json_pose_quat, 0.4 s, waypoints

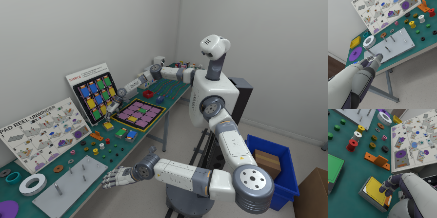R 687 -221 63, 1 0 -100, 69 72 1, 66, tips 15 6 124, 24 87 125, 6 88 125, -10 40 66, -21 40 59. L 460 400 173, 0 0 -100, -97 26 0, 29, tips 56 -104 74, 27 -144 97, 4 -153 102, -18 -145 97, -40 -124 84. Base. Camera 347 797 854, -5 -83 -55, -100 2 6
{"right": {"position": [0.687, -0.221, 0.063], "rotation": [0.007, 0.374, 0.927, 0.002], "gripper": 0.066, "thumb": [0.015, 0.006, 0.124], "index": [0.024, 0.087, 0.125], "middle": [0.006, 0.088, 0.125], "ring": [-0.010, 0.040, 0.066], "little": [-0.021, 0.040, 0.059]}, "left": {"position": [0.460, 0.400, 0.173], "rotation": [0.002, -0.609, 0.793, -0.001], "gripper": 0.029, "thumb": [0.056, -0.104, 0.074], "index": [0.027, -0.144, 0.097], "middle": [0.004, -0.153, 0.102], "ring": [-0.018, -0.145, 0.097], "little": [-0.040, -0.124, 0.084]}, "base": [0.000, 0.000, 0.000]}

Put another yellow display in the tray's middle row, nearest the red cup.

{"right": {"position": [0.724, -0.184, 0.055], "rotation": [0.011, 0.399, 0.917, 0.000], "gripper": 0.067, "ring": [-0.010, 0.040, 0.065], "little": [-0.021, 0.039, 0.060]}, "left": {"position": [0.460, 0.400, 0.172], "rotation": [0.003, -0.605, 0.796, -0.001], "thumb": [0.055, -0.104, 0.074], "ring": [-0.017, -0.144, 0.098], "little": [-0.040, -0.125, 0.084]}}
